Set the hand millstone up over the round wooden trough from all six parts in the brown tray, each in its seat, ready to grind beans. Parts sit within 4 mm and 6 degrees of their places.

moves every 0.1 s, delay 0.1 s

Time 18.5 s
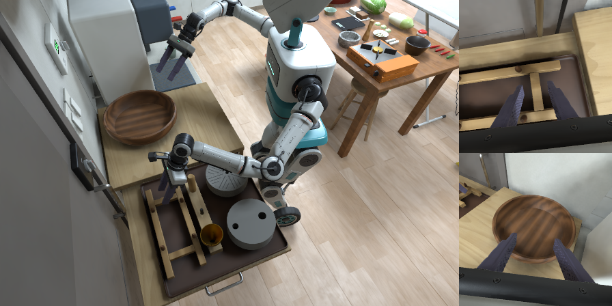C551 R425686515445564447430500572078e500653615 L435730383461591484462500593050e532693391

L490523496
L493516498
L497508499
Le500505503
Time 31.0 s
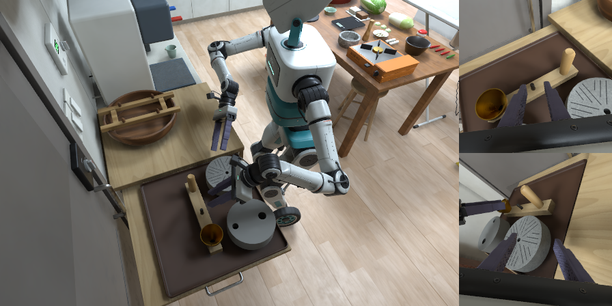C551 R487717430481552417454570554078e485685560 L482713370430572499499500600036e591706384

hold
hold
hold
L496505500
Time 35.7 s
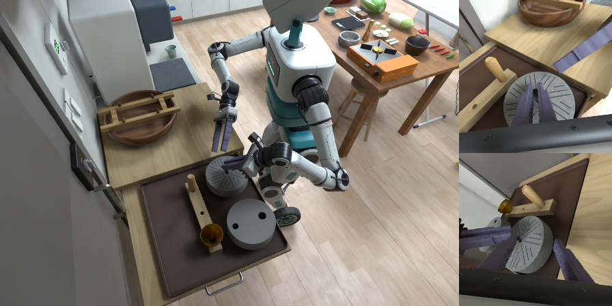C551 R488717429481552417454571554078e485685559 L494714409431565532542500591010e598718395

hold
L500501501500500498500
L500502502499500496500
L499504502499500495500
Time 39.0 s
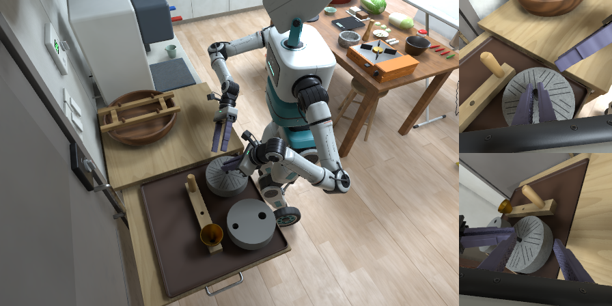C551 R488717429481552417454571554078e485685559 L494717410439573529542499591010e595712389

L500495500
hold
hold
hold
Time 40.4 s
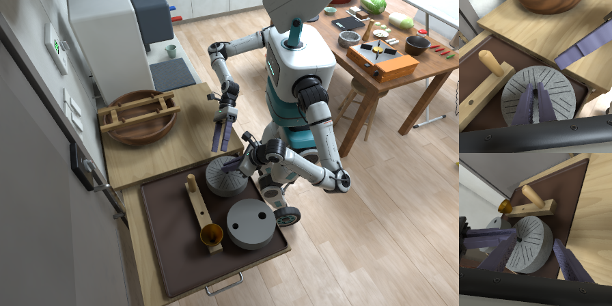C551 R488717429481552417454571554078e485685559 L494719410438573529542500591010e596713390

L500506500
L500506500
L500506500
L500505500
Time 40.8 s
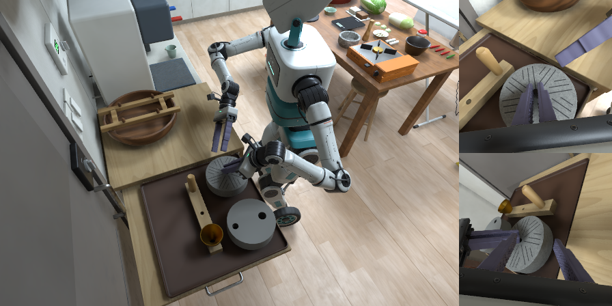C551 R488717429481552417454571554078e485685559 L494721410439574528542500591010e597715392

hold
hold
L500500500
hold
L500500500500500500524
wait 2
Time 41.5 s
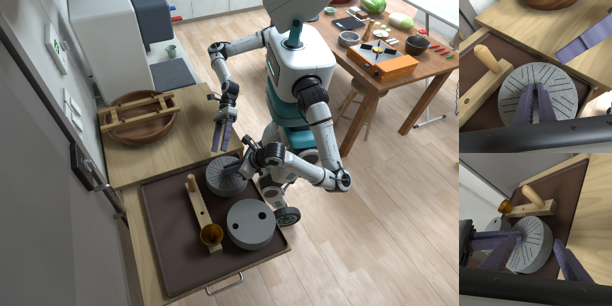C551 R488717429481552417454571554078e485685559 L494722410439574528542499591016e598715392

hold
hold
hold
L501499500
L506494498
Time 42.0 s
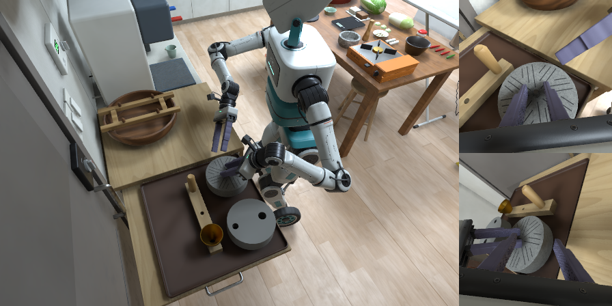C551 R488717429481552417454571554078e485685559 L494722410438574528542500591034e598715392

L511487495
L515484492504496499500
L515484491508492499540
L512488492510488498540
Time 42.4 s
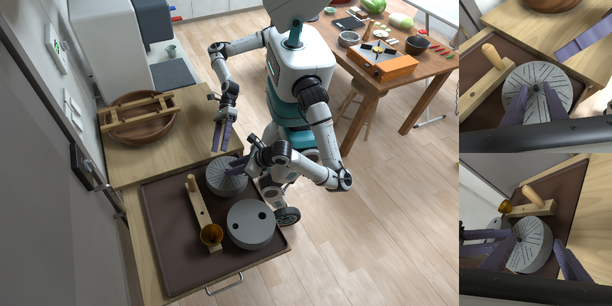C551 R488717429481552417454571554078e485685559 L500716407437572529536494593034e599715393

L509493493512487497540
L507496494512486497540
L507497493512486498540
L507498493512486498523
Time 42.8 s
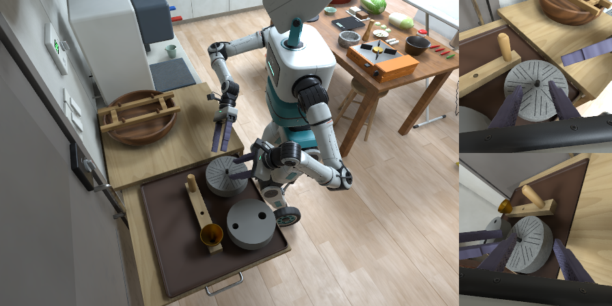C551 R488717429481552417454571554078e485685559 L503713404434569528516476596074e601718397

L507499493512486497500
L507499494512486497500
L507499494512486498500
L507500494512486498500
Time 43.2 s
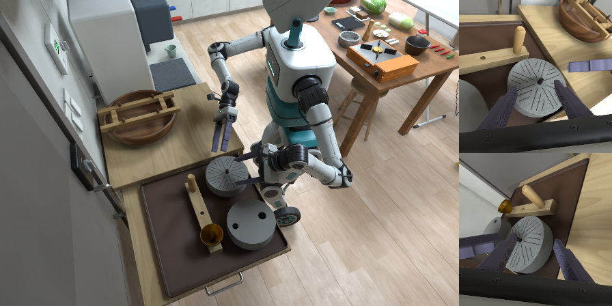C551 R488717429481552417454571554078e485685559 L507713400430567526492456589078e604721401

L507501493512487497500
L507502493512487497500
L507503493512486498500
L507503493512486498500
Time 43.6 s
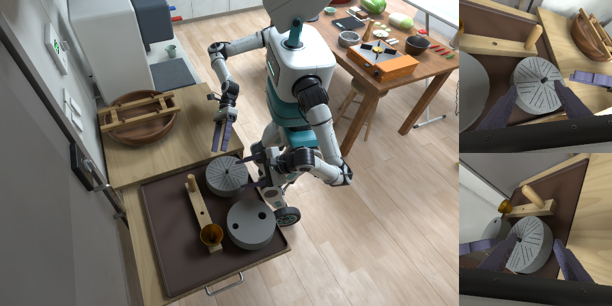C551 R488717429481552417454571554078e485685559 L510714397427565523472441576078e606723405

L507503493512486498500
L507504494512487497500
L506504494510488498500
L504503495508491498500
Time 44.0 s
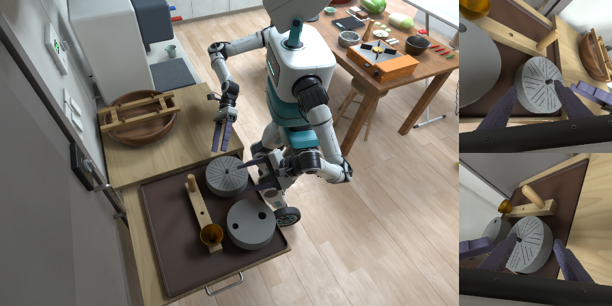C551 R488717429481552417454571554078e485685559 L512715395426564520459432560078e608725410

L503502497506494499500
hold
hold
L500500500
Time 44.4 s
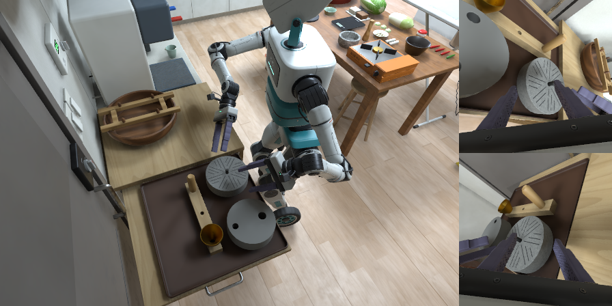C551 R488717429481552417454571554078e485685559 L513716394425563520455429554078e608726411

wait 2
Le491506502
Le482512504
Le479512505
hold
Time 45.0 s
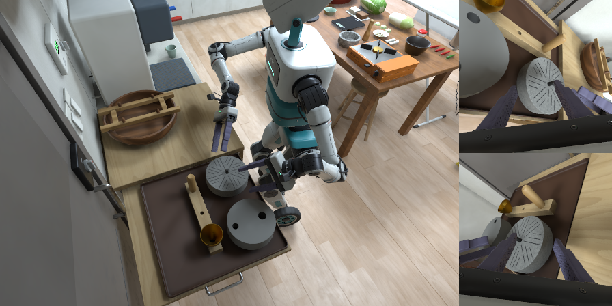C551 R488717429481552417454571554078e485685559 L513716394425563520455429554078e602730412

hold
hold
R499506498 L498506500e507499502
R499512494 L495513501e513497505
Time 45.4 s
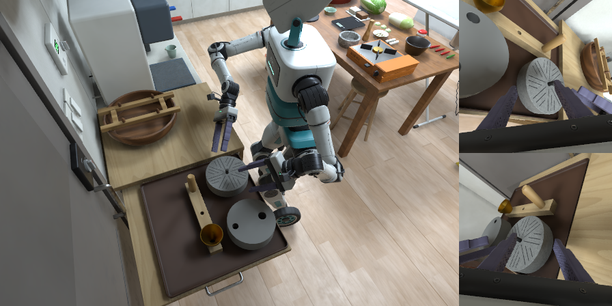C551 R487718429481552417454571554078e486686559 L513717394425563520455429555078e603730413

R499518490 L492519502e510501509
R498520487 L489523503
R497519485 L487522503500499500500
R496515484 L486517503
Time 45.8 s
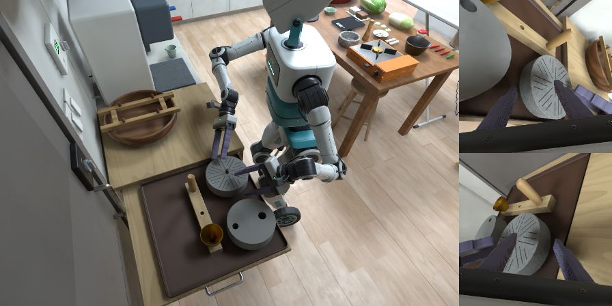C551 R486726424482552417454571554078e488691554 L508726395425563520455429554078e605731417

R497511486 L487513503
R498507488 L489510503
R502507489 L491505505
R505506489499500500490 L492502507500500500490
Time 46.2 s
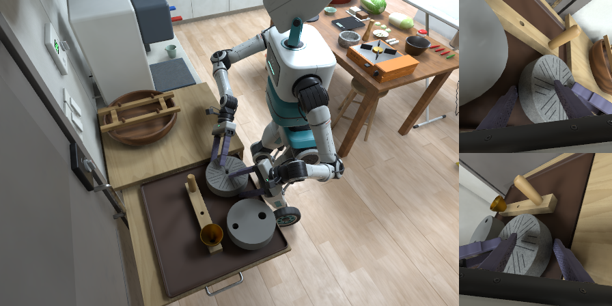C551 R486729418481553417454570555078e489692549 L503730397425563519454429554078e603732418

R507502491499500500500e503502491 L492499508
R510500490 L492498510
L492498510
R512499491
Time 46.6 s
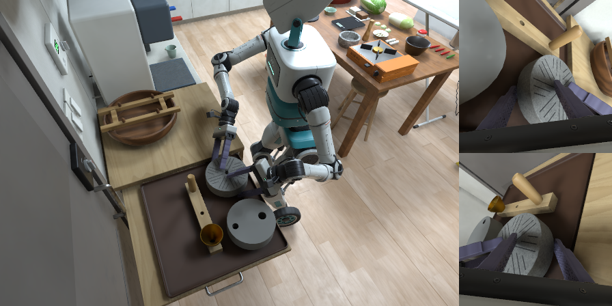C551 R486730417480552417456571555077e490693548 L503730397424563518453429552077e603733419

hold
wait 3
R513491491 L492490512
R513483491 L492482512
R512472492500497501500 L492472513
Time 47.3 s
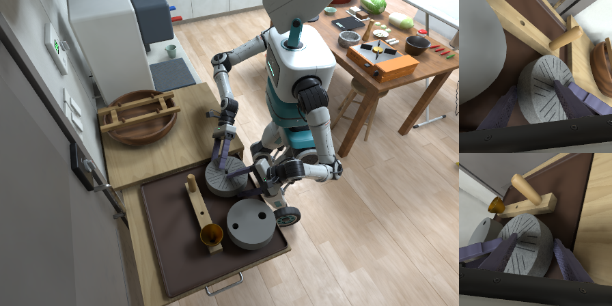C551 R485729418480552417457572555076e490693549 L502729397426564518452430552077e602733417

R513465494500497502500 L491465515499504502500
R505464502500499503500e494477498 L483464522499506502500
R496466511500500503500e492477507 L473466531498508502500
R490468518500501503500e491478515 L466469538498509503500
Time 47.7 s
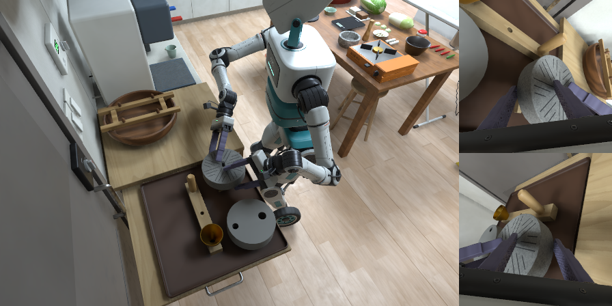C551 R480718423477552418460572557076e487686553 L497718402427565520453430553076e595728406

R488470521501502503500 L465471541499510503500
R488470521501502502500 L464471542499510503500
R487470521500501502500 L464471542499510503500
R486471521500501503500e496480518 L464472542499510503500e458476474
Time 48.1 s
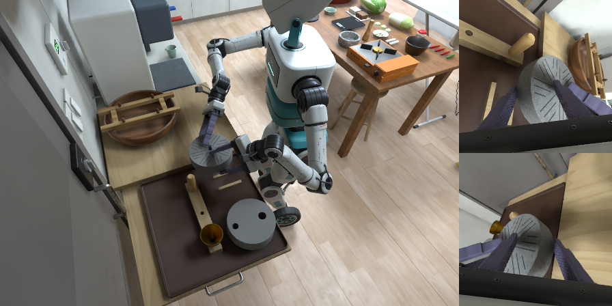C551 R468709437470552420466572560076e484681566 L482709415429565527458430557076e581721394

R486472520501501503500e497479516 L464473542499510503500e455475479
R485473519501502503500e498481515 L464474542499510503500e453475484
R484474518501502503500e499482514 L464475541499510503500e451478490
R483475517501501503500e499483513 L463477541500510503500e448482499
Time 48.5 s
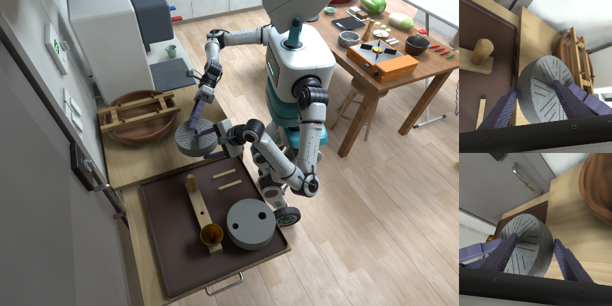C551 R455702451462552424472572563076e484676577 L467702428431565533463430561076e563712387

R482477517501501503500e500484512 L463478541500510503500e447486507
R481478516501502504500e501487512 L462479541499510503500
R480479516501502504500e501486511 L461480541500510503500
R478481515501501503500 L461482541500510503500
